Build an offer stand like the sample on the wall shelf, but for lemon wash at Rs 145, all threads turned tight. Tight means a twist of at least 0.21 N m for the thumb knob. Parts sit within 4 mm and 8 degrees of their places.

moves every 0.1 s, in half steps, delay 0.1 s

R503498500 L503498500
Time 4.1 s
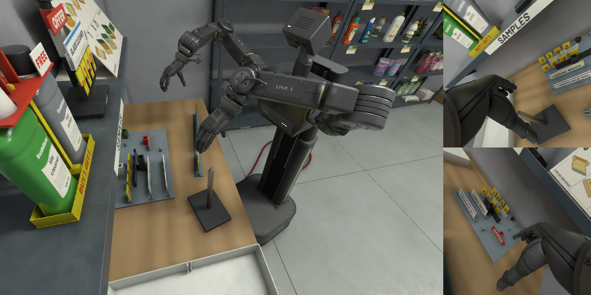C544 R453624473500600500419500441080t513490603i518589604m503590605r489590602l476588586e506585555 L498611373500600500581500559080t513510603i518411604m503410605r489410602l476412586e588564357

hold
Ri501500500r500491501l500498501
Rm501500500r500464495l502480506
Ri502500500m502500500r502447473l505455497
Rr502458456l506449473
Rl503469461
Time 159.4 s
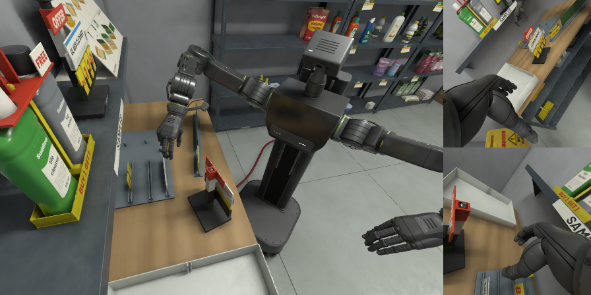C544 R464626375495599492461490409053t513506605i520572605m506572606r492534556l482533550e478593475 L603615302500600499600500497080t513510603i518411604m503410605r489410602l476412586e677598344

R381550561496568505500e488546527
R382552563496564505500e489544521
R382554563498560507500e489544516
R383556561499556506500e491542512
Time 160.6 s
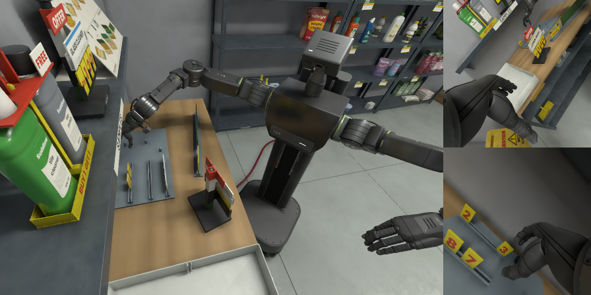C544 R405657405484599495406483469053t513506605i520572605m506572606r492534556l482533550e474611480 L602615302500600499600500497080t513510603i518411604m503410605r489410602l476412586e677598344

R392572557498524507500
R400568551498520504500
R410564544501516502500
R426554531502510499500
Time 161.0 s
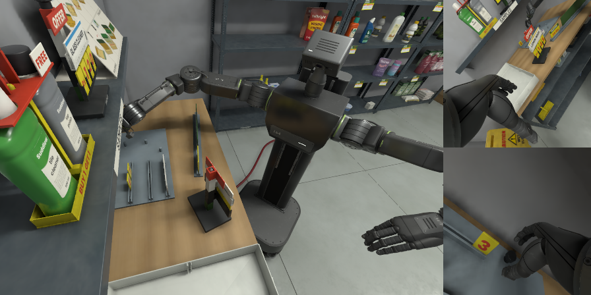C544 R388669414482598495404481481053t513506605i520572605m506572606r492534556l482533550e472615472 L602615302500600499600500497080t513510603i518411604m503410605r489410602l476412586e677598345

R443544521
R464530512502502499500
R480516507
R492506503
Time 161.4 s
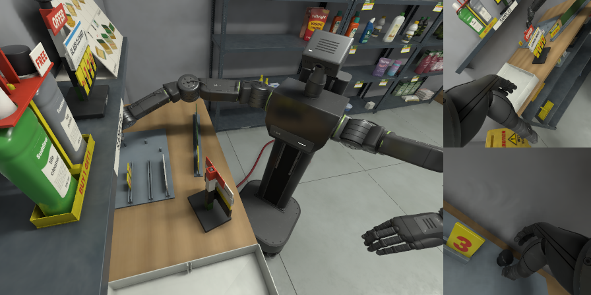C544 R380675416483599497403483483053t513506605i520572605m506572606r492534556l482533550e471620463 L602615302500600499600500497080t513510603i518411604m503410605r489410602l476412586e677598345

hold
hold
hold
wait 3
R506498501
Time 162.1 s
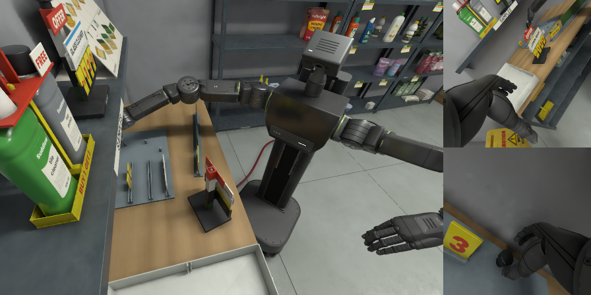C544 R379675416483598497403483483053t513506605i520572605m506572606r492534556l482533550e471621462 L602615302500600499600500497080t513510603i518411604m503410605r489410602l476412586e677598345

hold
hold
hold
hold
R503508500t500502500i500495500m500495500
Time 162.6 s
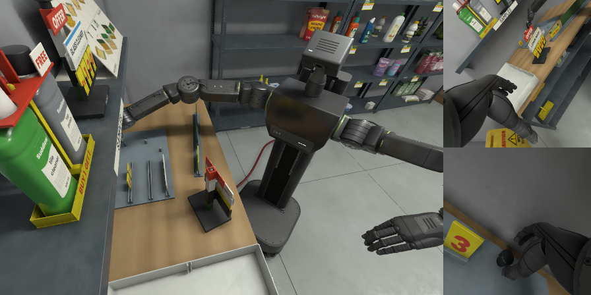C544 R380675416483598497403483483053t513506605i520572605m506572606r492534556l482533550e471620463 L602615302500600499600500497080t513510603i518411604m503410605r489410602l476412586e677598345

R503518500
R503524498m500495500
R503522498t500502500i500495500m500494500
R503516498t500503500i500495500m500494500
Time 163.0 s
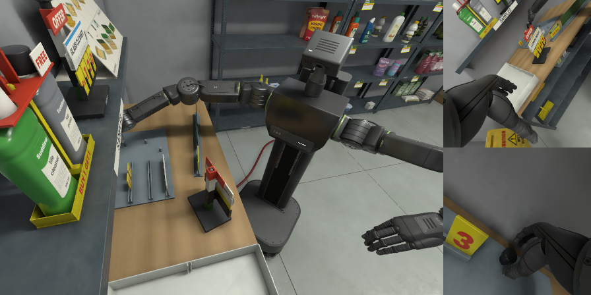C544 R380679416483598497403483483045t513508605i520567605m506566606r492534556l482533550e471622462 L602615302500600499600500497080t513510603i518411604m503410605r489410602l476412586e677598345

R503510500i500495500m500494500
Rt500503500i500495500m500494500
Rt500503500i500494500m500494500
Rt500504500i500494500m500494500
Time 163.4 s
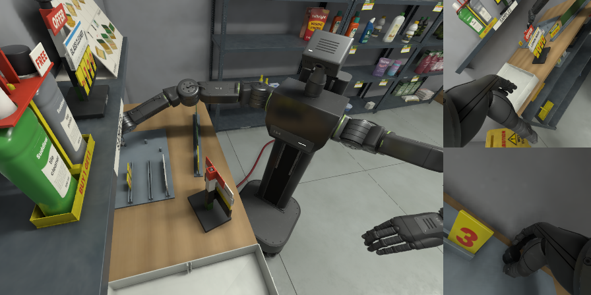C544 R380680416483598497403483483035t513512605i520560606m506558606r492534556l482533550e471623461 L602615302500600499600500497080t513510603i518411604m503410605r489410602l476412586e677598345

Rt500505500i500494500m500494500
Rt500506500i500494500m500494500
R504496502t500502499i500494499m500499499
R504490502t500504499i500498500m500497499
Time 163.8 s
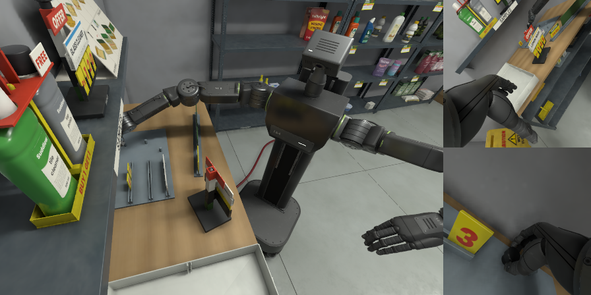C544 R380680416483598497403483483027t513514605i520553606m506554606r492534556l482533550e471623461 L602615302500600499600500497080t513510603i518411604m503410605r489410602l476412586e677598345

R504478502t500509498i499498499m500496498r500500499
R514458502500496500500t501514498i499496499m499494498r500500497l500500498
R530440503500490500500t501514497i499495498m499493497l501500498
R554438502500476500500t501514498i499494498e503458576
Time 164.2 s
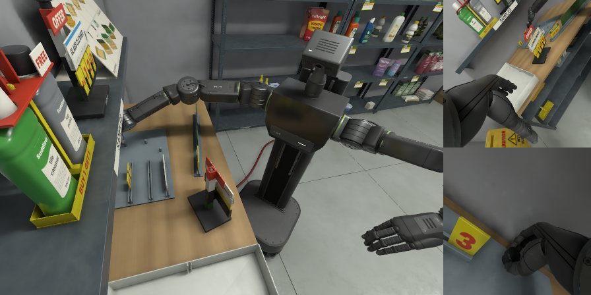C544 R381675416483598497403483481025t513516604i520554605m505554606r492534553l482533549e471620466 L602615302500600499600500497080t513510603i518411604m503410605r489410602l476412586e677598345

R578448496500464500500m500492497r500500498l501501498
R599460488500456500500t501514497r500500498
R611468478499452498500r500500498l500500498
R620474466499452498500r500500498l500500498
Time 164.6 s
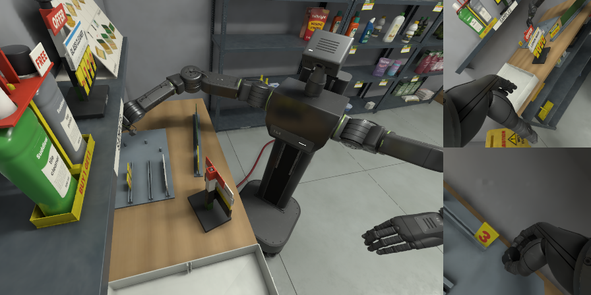C544 R396667414483598493410482460025t513516605i520553605m505553606r492534551l482534546e474616482 L602615302500600499600500497080t513510603i518411604m503410605r489410602l476412586e677598344

R626480457499452498500
R628484450499452498500i499494498r500500498l500500498
R630486446499454498500
R630488446500454497500
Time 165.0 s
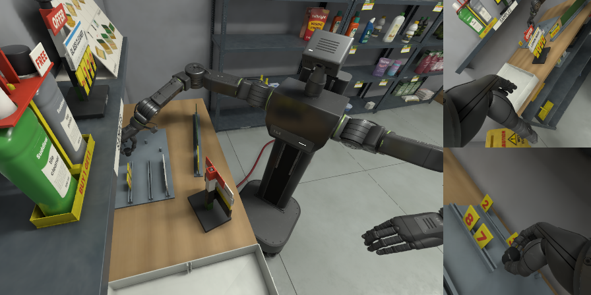C544 R416664405486598489424482438025t513516604i520553605m505553606r492534549l482533544e476617491 L602615302500600499600500497080t513510603i518411604m503410605r489410602l476412586e677598344

R632490445502454499500r500501499l500501499
R632490445500454497500
R627492446499456498500e500492497
R612492452499460498500
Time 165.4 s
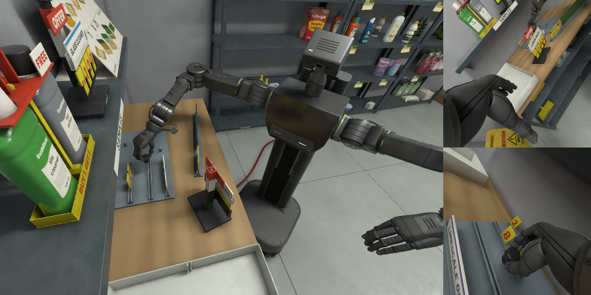C544 R438662396489598486443482420025t513516604i520553605m505553606r492535548l482534543e477618493 L602615302500600499600500497080t513510603i518411604m503410605r489410602l476412586e677598344

R591494461499468498500t500515497r500501499l500501499
R562496475500478497500
R535498486
R516498495500494500500
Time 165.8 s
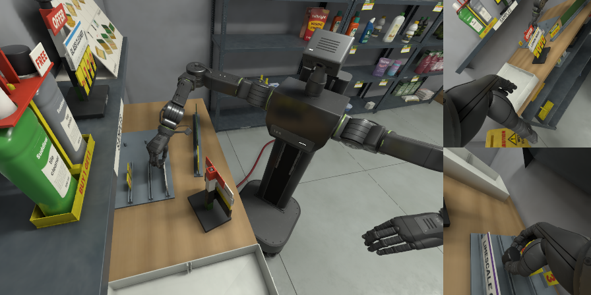C544 R450662391492598485455483412025t512516604i520553605m505553606r492535547l482535543e476617492 L602615302500600499600500497080t513510603i518411604m503410605r489410602l476412586e677598344

hold
hold
R501498502499500498500
hold
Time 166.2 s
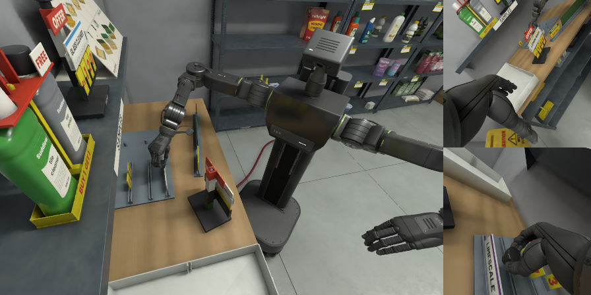C544 R451662390492598484456482412025t512516604i520553605m505553606r492535547l482535543e476617492 L602615302500600499600500497080t513510603i518411604m503410605r489410602l476412586e677598344

hold
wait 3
R501494502 L501494502
R501486502e499484496 L501486502e497488500
R501474502e499470496 L501474502e497476500
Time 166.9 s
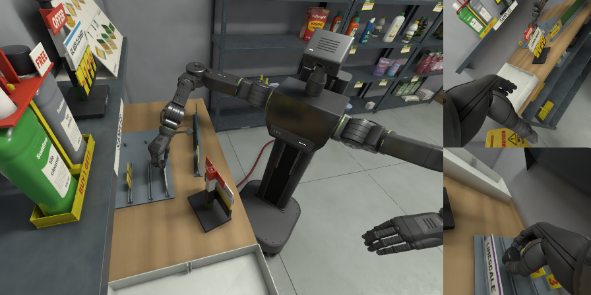C544 R451661390492598484456482412025t512516604i520553605m505553606r492535547l482535543e476616492 L602614302500600499600500497080t513510603i518411604m503410605r489410602l476412586e677598344

R501460502e499458496 L502462503e499462498
R501450502e499450496 L502450503e499452498
R501440502e499444498 L502440503e497444500
R501436502e499444498 L501434502e493442498
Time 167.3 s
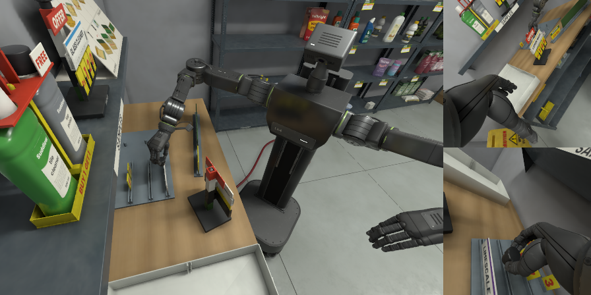C544 R451654390492598484456482412025t512516604i520553605m505553606r492535547l482535543e476608492 L602608302500600499600500497080t513510603i518411604m503410605r489410602l476412586e677590344

R501436502e499446498 L501436502e493442498
R501440502e499446498 L501440502e496444498
R501444502e499444498 L501444502e499444498
R501444502e499442498 L501446502e499444498
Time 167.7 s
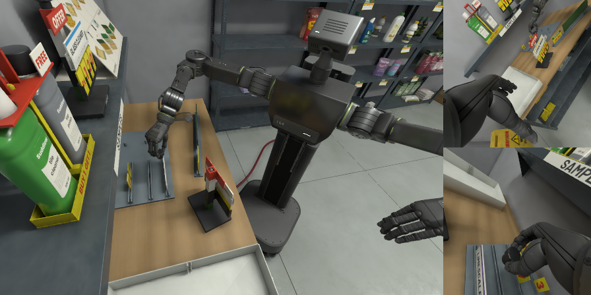C544 R451644390492598484456482412025t512516604i520553605m505553606r492535547l482535543e477599492 L602597302500600499600500497080t513510603i518411604m503410605r489410602l476412586e676581344

R501440502e499442498 L502442503e497442500
R502446503e499446498 L502448503e499446498
R502446503e499446498 L502446503e499446498
R502446503e499444498 L501446502e499444498
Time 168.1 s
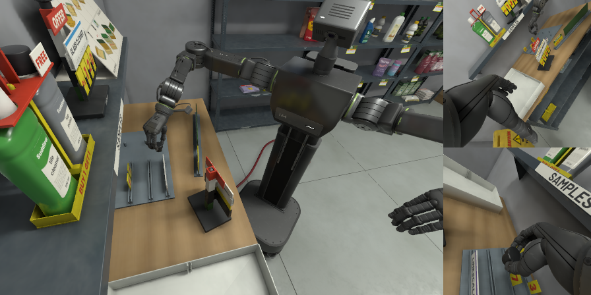C544 R451635390492598484456482412025t512516604i520553605m505553606r492535547l482535543e477590492 L602588302500600499600500497080t513510603i518411604m503410605r489410602l476412586e676571344

R501438502e499440496 L501440502e497440500
R501440502e499442496 L501442502e497442500
R501442502e499444496 L502442503e497444500
R501448502e499448496 L502446503e499448498
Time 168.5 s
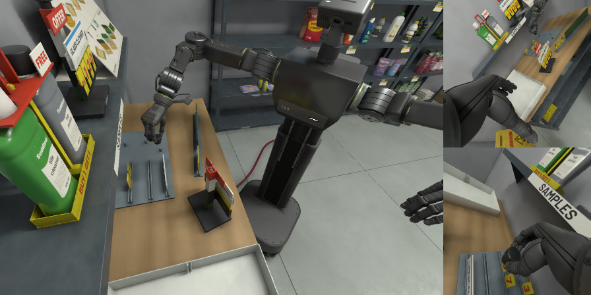C544 R451625390492598484456482412025t512516604i520553605m505553606r492535547l482535543e477580492 L602578302500600499600500497080t513510603i518411604m503410605r489410602l476412586e676562344

R501448502e499446496 L501448502e499448498
R501446502e499446496 L501446502e499446498
R501444502e499444498 L501444502e497444500
R501446502e499446498 L502446503e497446500
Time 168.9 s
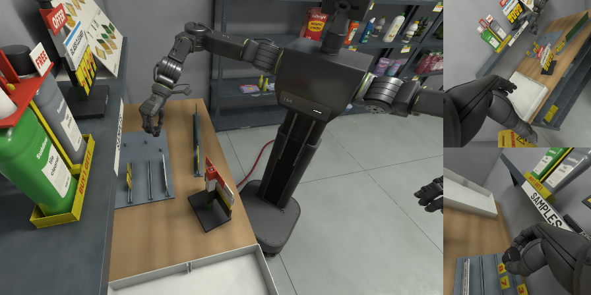C544 R451616390492598484456482412025t512516604i520553605m505553606r492535547l482535543e477571492 L602569302500600499600500497080t513510603i518411604m503410605r489410602l476412586e676553344

R501448502e499448498 L502448503e497450500
R502452503e498452497 L502452503e499452498
R501448502e499448498 L501450502e499448498
R501450502e498446497 L501452502e499446498
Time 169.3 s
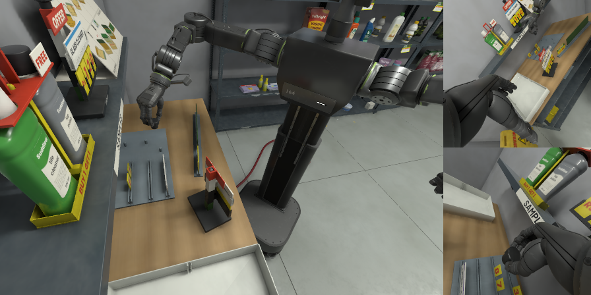C544 R451608390492598484456482412025t512516604i520553605m505553606r492535547l482535543e477563492 L602561302500600499600500497080t513510603i518411604m503410605r489410602l476412586e676544344

R501456502e499446496 L501456502e502450499
R502468503e499458496 L502466503e502462499
R502480503e499474496 L502478503e500476500
hold
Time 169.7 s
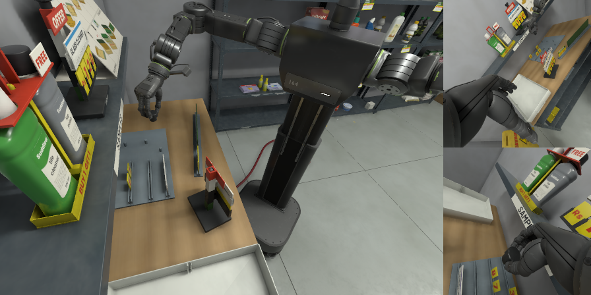C544 R451601390492598484456482412025t512516604i520553605m505553606r492535547l482535543e476555492 L602554302500600499600500497080t513510603i518411604m503410605r489410602l476412586e677537344

R501494502
hold
L500498503
hold
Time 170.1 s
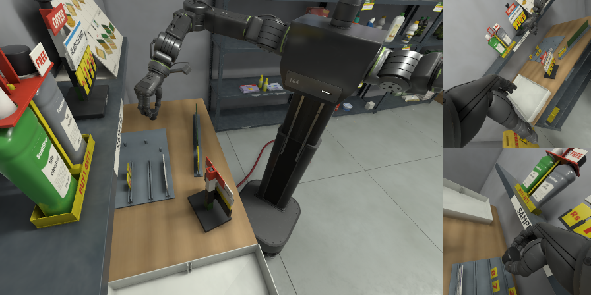C544 R451600390492598484456482412025t512516604i520553605m505553606r492535547l482535543e477555492 L602553302500600499600500497080t513510603i518411604m503410605r489410602l476412586e677537345

hold
R518504491501484502500 L484520512499492506500
R535510481503466500500 L466544521500484510500
R553514467502448499500 L447570533499476516500
R561516461502440499500 L438584537499470518500
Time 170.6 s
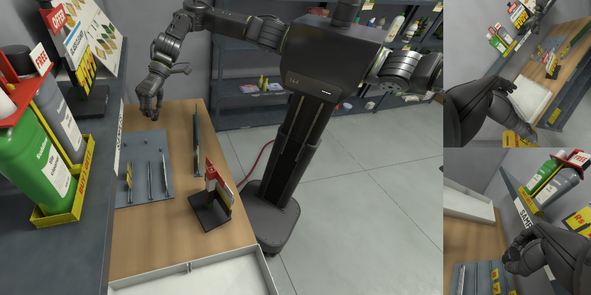C544 R454601388494599485466483407025t512516604i520553605m505553606r492535547l482535543e476555490 L599558304497600499600503502080t513510603i518411604m503410605r489410602l476412586e679540345

R566518457502436499500 L432592542500468520500
R567518459502434499500 L428596545500466520500
R568520458502434499500 L426596544500466523500e503516498
R568520458500434500500 L427596546500466523500e494514492
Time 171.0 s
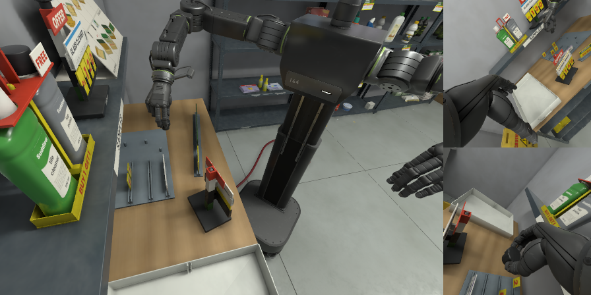C544 R465605381500599485502485401025t512516604i520553605m505553606r492535547l482535543e474554482 L587573310487599497597513521080t513510603i518411604m503410605r489410602l476412586e681545345

R568520458500434500500 L425596547500468523500e485514484
R568520458500434500500 L426596549500468523500
R567518456502434499500 L425596547500468523500
R567520456503434500500 L426596549500468523500
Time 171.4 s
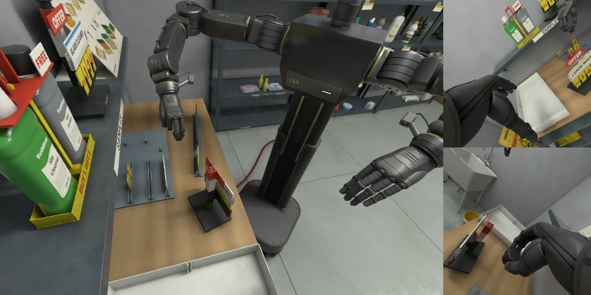C544 R476608373506599487539486409025t512516604i520553605m505553606r492535547l482535543e472555470 L574590316476597493588524540080t513510603i518411604m503410605r489410602l476412586e677547342

R567520456503434500500e500516404 L424596548500468523500
R568520458501434502500e505516401 L424596548500468523500
R573522457500434500500e511516396 L424594548498466524500
R574526456500436500500 L425592547498468524500
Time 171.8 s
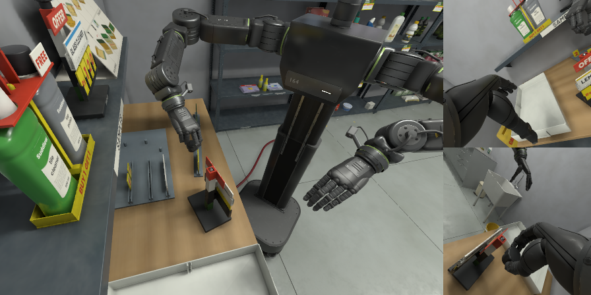C544 R488612366510599492571487431025t512516604i520553605m505553606r492535547l482535543e472558454 L561606324468594488576534556080t513510603i518411604m503410605r489410602l476412586e664555333

R570528459500448500500 L434578543499472521500
R560528467501462502500 L447562533499476518500
R543520480501478502500 L465540524
R526510491 L484522515498490507500
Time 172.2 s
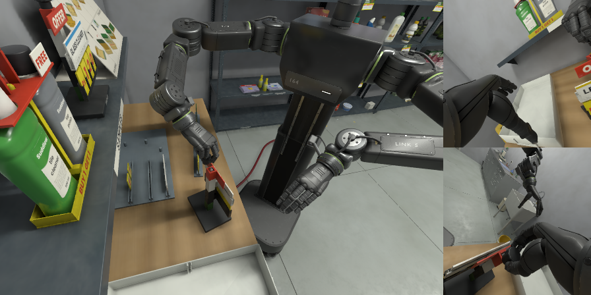C544 R499617359511599496588488454025t512516604i520553605m505553606r492535547l482535543e475561441 L550619329460590481562542567080t513510603i518411604m503410605r489410602l476412586e649568329

L494508509500496503500
hold
hold
R501500502
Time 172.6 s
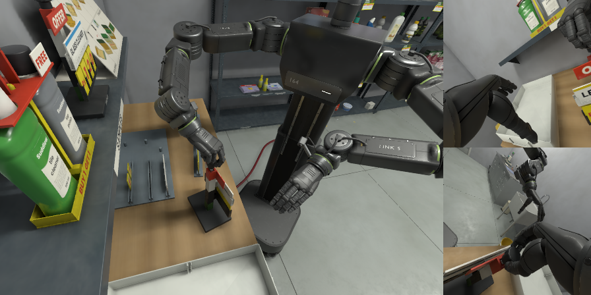C544 R501618358511599496589488457025t512516604i520553605m505553606r492535547l482535543e476562439 L548621331458589480559543568080t513510603i518411604m503410605r489410602l476412586e648569329

hold
hold
hold
R502502503494500499500
R502508503492500499500
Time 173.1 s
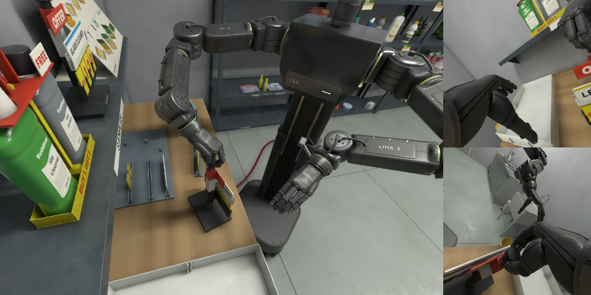C544 R501618358511599496589488456025t512516604i520553605m505553606r492535547l482535543e476562440 L548621331459589480559543568080t513510603i518411604m503410605r489410602l476412586e648569329

R502512503
R501510502
R501506502
hold
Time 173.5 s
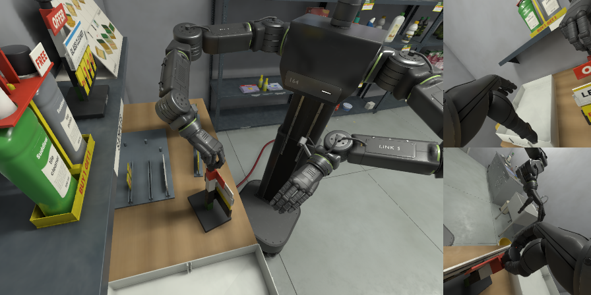C544 R501620358512599493589486457025t512516604i520553605m505553606r492535547l482535543e475564441 L548621331459589480559543568080t513510603i518411604m503410605r489410602l476412586e648569329

R501500502
hold
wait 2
R501500502500538500500e491484527
R501500502500578500500
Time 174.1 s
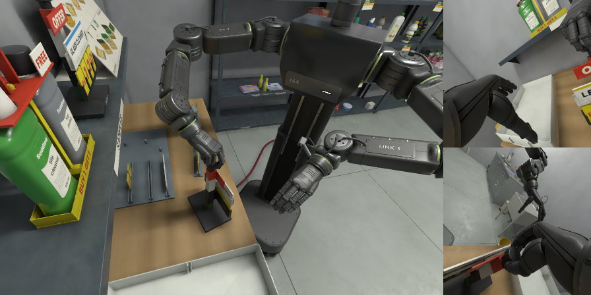C544 R501620358512599492589486456025t512516604i520553605m505553606r492535547l482535543e475563442 L548621331459589480559543568080t513510603i518411604m503410605r489410602l476412586e648569329

R501500502500602500500
R501500502498604501500e497414532
R503500500497588500500t502514498r499501500
R503498500496562498500
